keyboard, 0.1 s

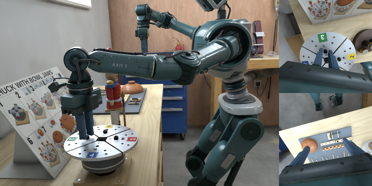R 22 120 1298, 0 100 0, -13 0 -99, 110. L -166 276 621, 0 100 0, 51 0 86, 18. Base. Camera 403, -1 26 97, 100 6 0

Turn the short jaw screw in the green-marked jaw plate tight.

L> x18
